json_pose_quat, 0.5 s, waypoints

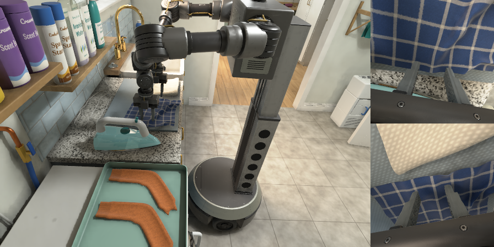R 497 -32 59, 1 17 -98, -100 3 0, 44. L 505 197 58, 0 0 -100, -100 3 0, 44. Base. Camera 300 1041 681, 2 -80 -61, -100 -6 5
{"right": {"position": [0.497, -0.032, 0.059], "rotation": [0.064, -0.694, 0.714, 0.059], "gripper": 0.044}, "left": {"position": [0.505, 0.197, 0.058], "rotation": [0.001, 0.695, -0.719, -0.001], "gripper": 0.044}, "base": [0.000, 0.000, 0.000]}

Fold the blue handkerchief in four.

{"right": {"position": [0.496, -0.031, 0.027], "rotation": [0.063, -0.689, 0.720, 0.059]}, "left": {"position": [0.505, 0.198, 0.026], "rotation": [0.001, 0.693, -0.721, 0.001]}}
